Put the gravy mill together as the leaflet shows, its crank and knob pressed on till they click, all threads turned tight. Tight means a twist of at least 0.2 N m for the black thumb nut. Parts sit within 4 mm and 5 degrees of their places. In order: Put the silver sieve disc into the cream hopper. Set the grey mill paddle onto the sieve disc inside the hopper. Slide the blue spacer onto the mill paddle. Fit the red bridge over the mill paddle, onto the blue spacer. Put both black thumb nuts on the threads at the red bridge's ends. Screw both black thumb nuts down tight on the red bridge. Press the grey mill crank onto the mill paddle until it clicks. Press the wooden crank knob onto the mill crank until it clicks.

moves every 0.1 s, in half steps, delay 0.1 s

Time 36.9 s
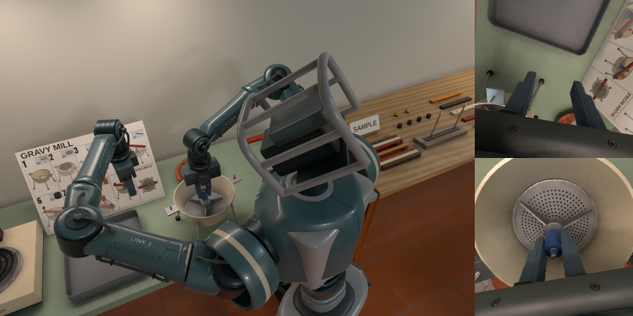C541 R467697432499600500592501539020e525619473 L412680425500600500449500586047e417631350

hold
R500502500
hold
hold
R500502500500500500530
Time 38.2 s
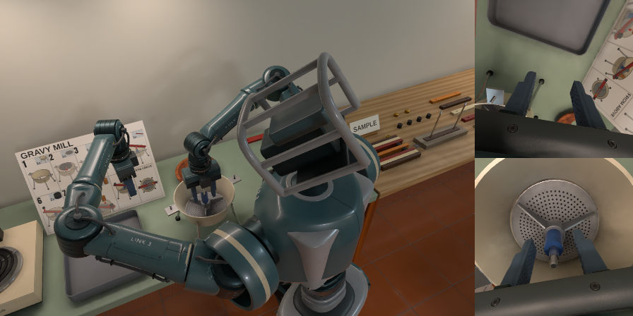C541 R467697432499600500592501539050e525619473 L412680425500600500449500586047e417631350

R500452500
R501436502
R503424505500504500500
R511430519500506500500
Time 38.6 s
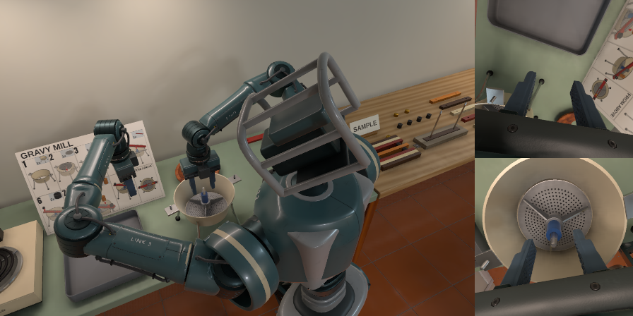C541 R467684432499600500592501538050e529614472 L412680425500600500449500586047e417631350

R520448540500508500500e542476512
R531472563500512500500
R541494586500518500500
R547510597500522500500
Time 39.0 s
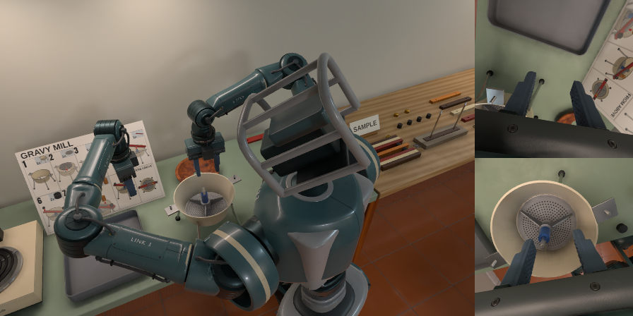C541 R473677445499600500596501530050e540611478 L412680425500600500449500586047e417631350

R549522600502526499500
R548530598502530499500e567516534
R548534598500534500500e566518530
R548534598500538500500e564520526
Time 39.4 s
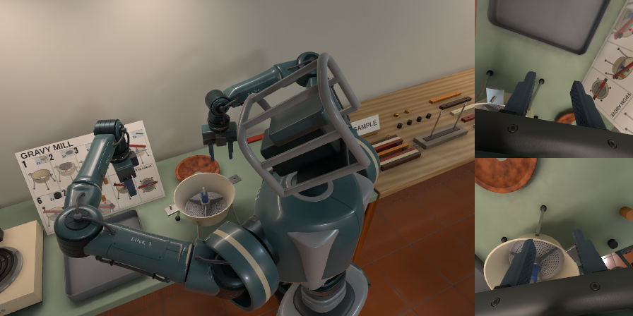C541 R484683466499600500600501508050e555616486 L412680425500600500449500586047e417631350

R548536595500544500500
R548536595500548500500
R547536597500550500500
R547536597500550500500
